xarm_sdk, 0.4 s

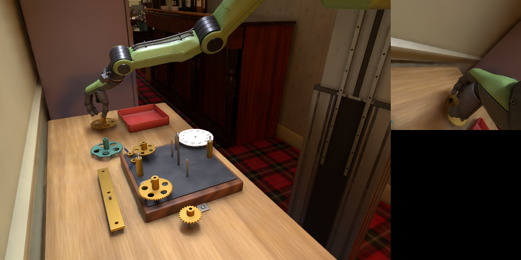R 527 -562 74, 2 -5 -100, 48 -87 5, 27, tips 15 26 124, 24 68 125, 6 68 125, -10 40 66. Base. Camera 755 314 430, -53 -72 -44, -81 59 1
arm.set_servo_cartesian([526.6, -562.0, 74.3, 177.0, 0.0, 29.0])
arm.set_gripper_position(235)
arm.move_thumb(15.2, 26.0, 124.2)
arm.move_index(24.0, 67.6, 125.4)
arm.move_middle(5.9, 67.6, 125.1)
arm.move_ring(-9.8, 40.0, 65.6)
base.move(0.0, 0.0, 0.0)

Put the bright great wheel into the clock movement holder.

arm.set_servo_cartesian([505.0, -596.9, 70.6, 177.1, 0.0, 22.7])
arm.move_thumb(15.3, 26.1, 124.3)
arm.move_index(24.0, 67.5, 125.4)
arm.move_middle(5.9, 67.7, 125.1)
arm.move_ring(-9.8, 40.2, 65.4)
